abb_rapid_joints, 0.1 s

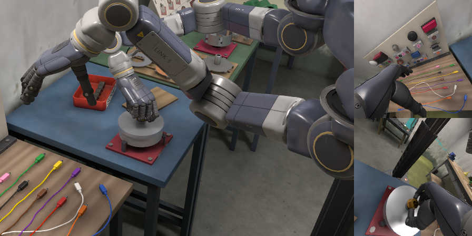R joints 37 78 -97 58 113 -100 -126, 467 -227 91, 0 1 -100, -84 54 0, 15, tips 17 26 107, 17 67 108, 6 44 74, -10 41 66, -21 39 60. L joints -44 75 40 81 -48 -98 -13, 590 67 337, 0 0 -100, -100 0 0, 96, tips 15 12 123, 21 -106 124, 4 -106 125, -13 -107 122, -28 -104 102. Torso joints 622. Base. Camera 351 742 803, 1 -81 -58, -99 -8 9
T_ROB_R: MoveAbsJ [37.3,77.7,-96.6,57.8,112.9,-99.8,-126.3], vmax, fine, tool0;
T_ROB_R: g_MoveTo 14.6;
T_ROB_R: Set_thumb [17.2,25.8,106.9];
T_ROB_R: Set_index [17.4,67.2,107.7];
T_ROB_R: Set_middle [6.3,43.5,74.4];
T_ROB_R: Set_ring [-9.8,40.6,65.9];
T_ROB_R: Set_little [-21.3,38.7,59.8];
T_ROB_L: MoveAbsJ [-43.6,75.1,39.7,80.8,-48.4,-98.0,-12.7], vmax, fine, tool0;
T_ROB_L: g_MoveTo 96.0;
T_ROB_L: Set_thumb [15.1,12.0,123.1];
T_ROB_L: Set_index [21.1,-105.6,124.2];
T_ROB_L: Set_middle [4.0,-106.2,125.3];
T_ROB_L: Set_ring [-12.5,-106.9,121.5];
T_ROB_L: Set_little [-28.1,-104.4,102.2];
Set_torso [622.3];
Set_base [0.0,0.0,0.0];

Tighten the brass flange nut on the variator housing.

T_ROB_R: MoveAbsJ [33.6,78.2,-97.6,55.8,110.2,-103.9,-135.8], vmax, fine, tool0;
T_ROB_R: g_MoveTo 0.0;
T_ROB_R: Set_thumb [18.2,36.8,101.9];
T_ROB_R: Set_index [19.4,57.2,102.7];
T_ROB_R: Set_middle [6.3,43.5,71.4];
T_ROB_R: Set_ring [-9.8,40.6,63.9];
T_ROB_R: Set_little [-21.3,39.7,57.8];
T_ROB_L: MoveAbsJ [-43.7,75.1,39.7,80.9,-48.5,-98.0,-12.6], vmax, fine, tool0;
Set_base [-0.1,-0.1,0.0];
